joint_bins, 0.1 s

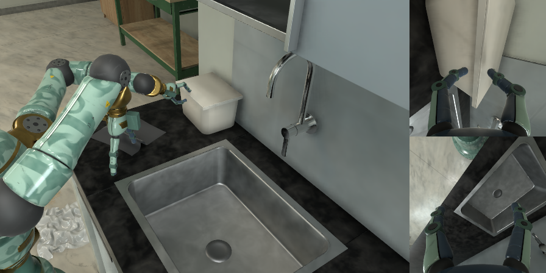R joints 127 2 -74 68 115 -115 -14, 354 59 467, 0 0 -100, 0 100 0, 83, tips 0 -50 96, 0 49 97. L joints 69 112 -71 106 43 -44 -112, 332 583 300, 61 61 -50, 36 35 87, 25, tips 0 18 96, 0 -18 97. Torso joints 335. Camera 628 -431 912, -18 78 -60, 97 22 0

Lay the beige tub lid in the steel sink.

128 128 128 128 128 128 128 255 128 128 128 128 128 128 128 128 128 128 128 128 128 76 128 128 128 128 128 128 128
